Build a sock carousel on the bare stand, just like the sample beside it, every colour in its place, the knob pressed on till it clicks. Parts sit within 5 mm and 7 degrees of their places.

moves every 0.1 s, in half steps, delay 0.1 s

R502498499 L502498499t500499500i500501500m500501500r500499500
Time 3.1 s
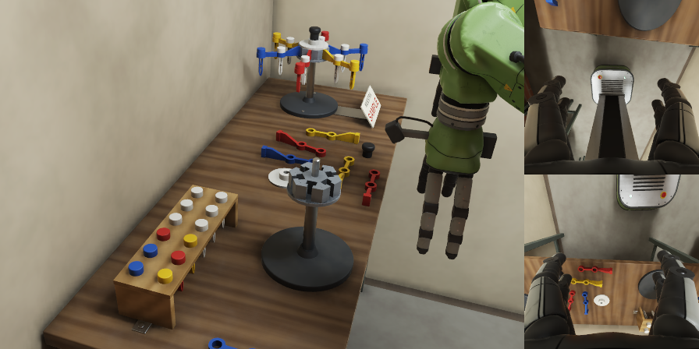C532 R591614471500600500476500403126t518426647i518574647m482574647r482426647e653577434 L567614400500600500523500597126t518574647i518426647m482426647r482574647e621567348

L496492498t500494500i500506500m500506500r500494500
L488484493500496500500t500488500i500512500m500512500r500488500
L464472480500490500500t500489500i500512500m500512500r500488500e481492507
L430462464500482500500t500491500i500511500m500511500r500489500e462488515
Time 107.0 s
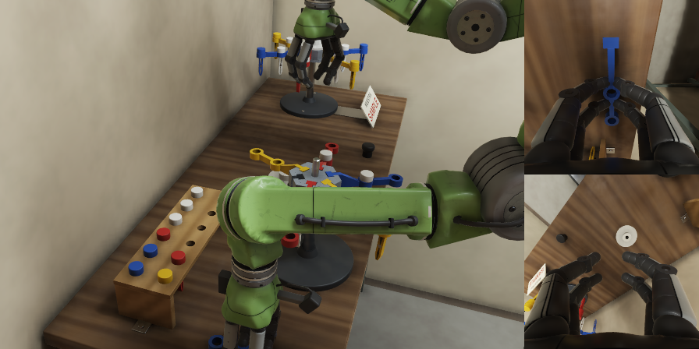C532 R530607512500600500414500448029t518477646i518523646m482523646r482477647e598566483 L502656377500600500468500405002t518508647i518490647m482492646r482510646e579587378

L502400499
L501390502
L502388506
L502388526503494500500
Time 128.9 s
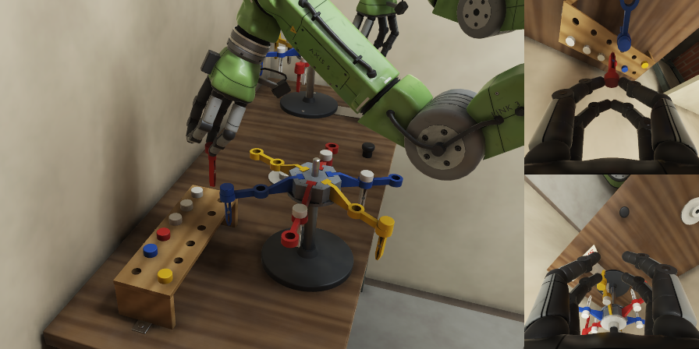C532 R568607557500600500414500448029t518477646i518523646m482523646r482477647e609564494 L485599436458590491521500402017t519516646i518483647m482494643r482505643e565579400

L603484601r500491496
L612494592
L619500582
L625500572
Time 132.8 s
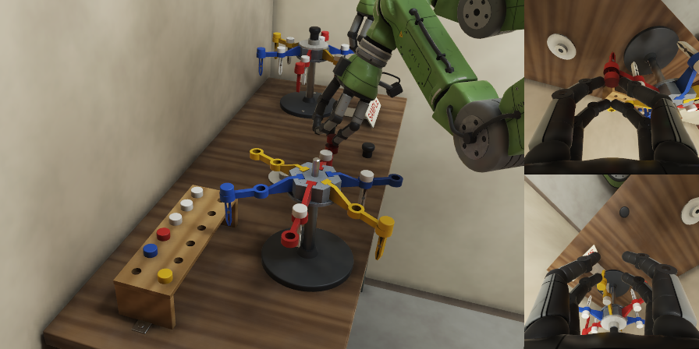C532 R568607557500600500414500448029t518477646i518523646m482523646r482477647e609564495 L534617469457590489519497402019t519517647i518482647m482492644r482507644e585584406

L500506497t500502500i500498500m500498500r500502500
L500504497t500502499m500497500r500503500
Lt500503499i500497499m500496500r500504500
L502492496t500505500i500495500m500490502r500512502
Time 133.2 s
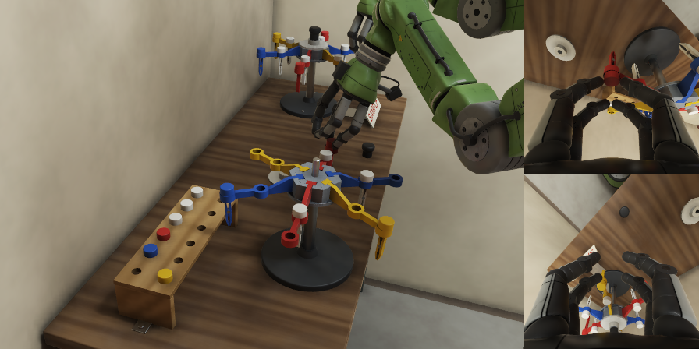C532 R568607557500600500414500448029t518477646i518523646m482523646r482477647e609564495 L534618469457590489519497402023t519519646i518480647m482489644r482509644e585584406

L499480496i500496500m500489502r500512502
L485468489500498500500m500490502r500511502
L466462480500496500500
L435472466500492500500r500504501
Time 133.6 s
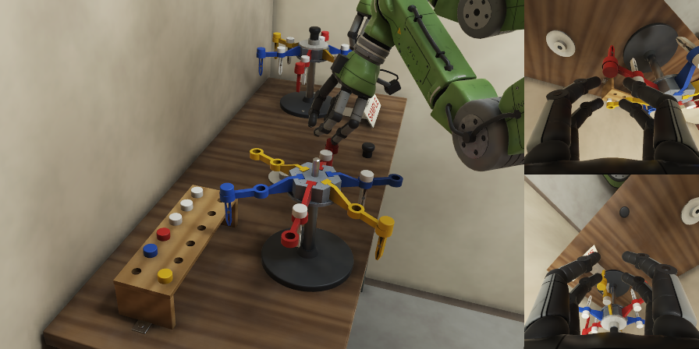C532 R568607557500600500414500448029t518477646i518523646m482523646r482477647e609564495 L531613467457590489520498402031t519523647i518476647m482478646r482521646e583583406

L406486452502488499500
L386496442502486499500
L378498438503486500500m500499500
L377498436501486502500
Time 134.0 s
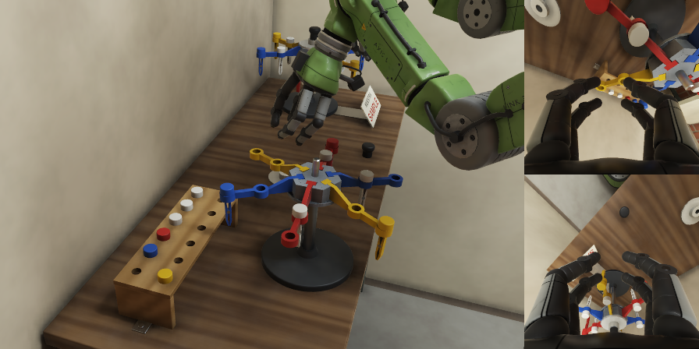C532 R568607557500600500414500448029t518477646i518523646m482523646r482477647e609564495 L509611457460590486529498404031t519524647i518476647m482477646r482523647e575582405

L377500436501486502500
L377506436501486502500
L377516436501486502500
L380538441501486502500
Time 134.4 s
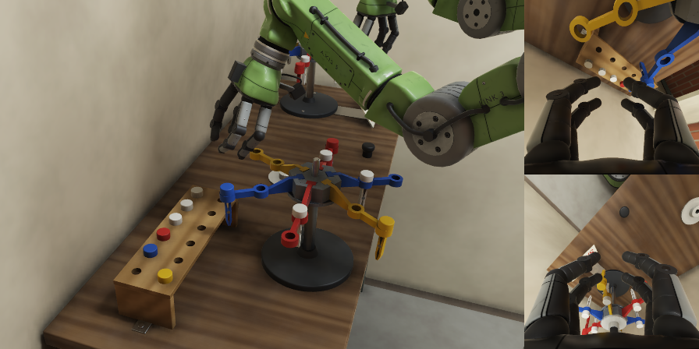C532 R568607557500600500414500448029t518477646i518523646m482523646r482477647e609564494 L483613443462591482538498408031t519524647i518476647m482477646r482523647e563579406

L391562446502488503500
L415584455502490503500
L442594468504494502500
L471590484
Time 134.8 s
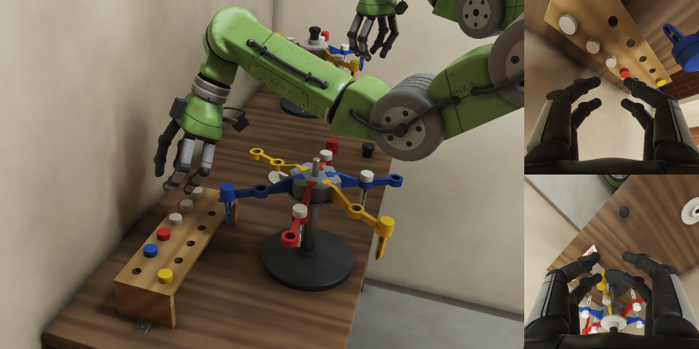C532 R568607557500600500414500448029t518477646i518523646m482523646r482477647e609564494 L465629434463591480545499411031t519524647i518476647m482476646r482523647e553578405

L491576494502500503500
L502554499
L504532499501500502500
L503514500
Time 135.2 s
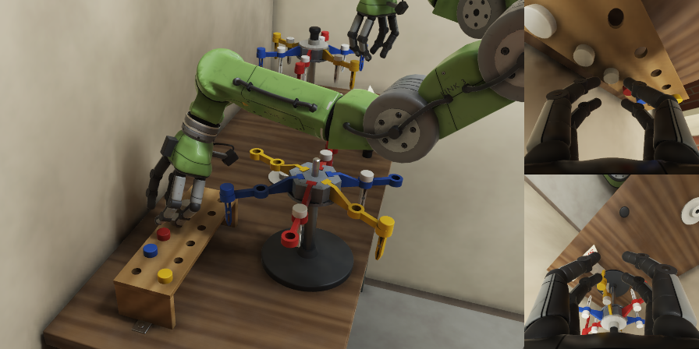C532 R568607557500600500414500448029t518477646i518523646m482523646r482477647e609564494 L463641433463591480546500411031t519524647i518476647m482477646r482523647e552578405

hold
hold
Li500499500
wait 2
Lt500494500i500505500m500505500r500494500
Lt500488500i500511500m500511500r500489500
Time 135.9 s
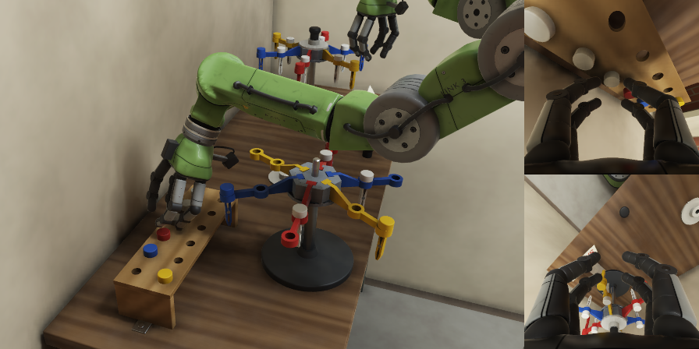C532 R568607557500600500414500448029t518477646i518523646m482523646r482477647e609564494 L463641434462591481546500411030t519523647i518477646m482477646r482523647e552578405

Lt500487500i500512500m500511500r500488500
Lt500497499i500504499m500504499r500496499
Lt500493496i500511495m500508496r500492496
Lt500488493i500518491m500513493r500486492
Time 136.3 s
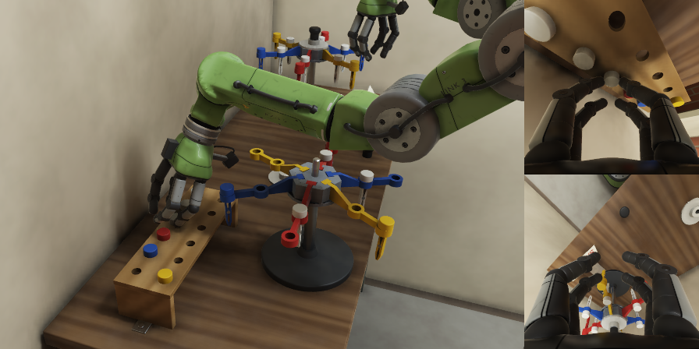C532 R568607557500600500414500448029t518477646i518523646m482523646r482477647e609564495 L463641434462591481546500411019t518517647i518483647m482487645r482512646e552578405

L504502499t500486494i500519491m500514493r500485492
L504500499t500485494i500519492m500511495r500489495
Lt500486495m500508497
L502496499r500492497
